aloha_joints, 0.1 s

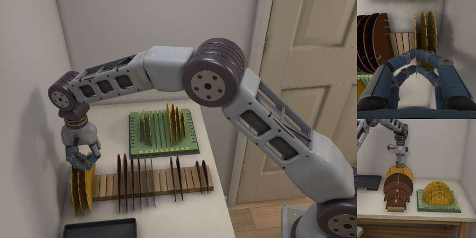R joints 6 44 71 0 64 -26, 982 -67 127, 1 0 -100, 94 34 1, 0, tips 18 -7 146, 18 6 146, -18 6 146, -18 -7 146. Torso joints 351. Base. Camera 566 536 854, 17 -75 -64, -97 -23 0
[0.100, 0.770, 1.243, 0.005, 1.119, -0.450, 0.00, 0.018, -0.007, 0.146, 0.018, 0.006, 0.146, -0.018, 0.006, 0.146, -0.018, -0.007, 0.146, 0.351, 0.000, 0.000, 0.000]

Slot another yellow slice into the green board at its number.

[0.096, 0.768, 1.206, -0.004, 1.172, -0.442, 0.00, 0.019, 0.004, 0.140, 0.018, -0.009, 0.138, -0.018, -0.009, 0.138, -0.018, 0.008, 0.139, 0.352, 0.000, 0.000, 0.000]
